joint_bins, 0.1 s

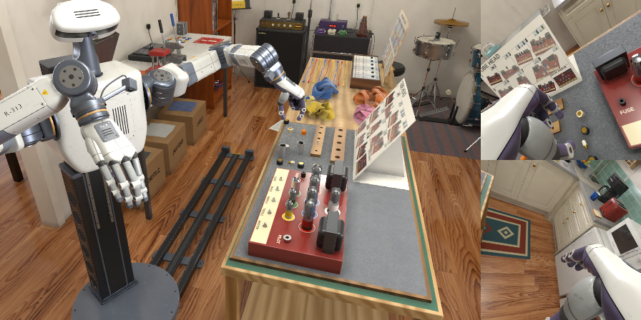R joints 107 45 -72 110 78 -98 62, 523 -166 337, 0 0 -100, 100 0 0, 96, tips 15 -12 123, 21 106 124, 4 106 125, -13 107 122, -28 104 102. L joints 66 103 -49 120 71 -84 60, 404 525 235, -1 0 -100, -75 -66 1, 22, tips 15 -21 124, 15 -73 126, 7 -43 74, -10 -40 66, -22 -39 59. Torso joints 701. Base. Camera 1146 -461 788, -61 61 -51, 70 71 2

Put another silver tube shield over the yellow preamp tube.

128 128 128 127 128 128 128 255 128 128 128 128 128 128 128 128 128 128 128 128 128 128 128 132 140 113 129 128 143 122 60 128 128 128 128 128 128 128 128 128 128 128 128 128 128 128 127 128 128 128
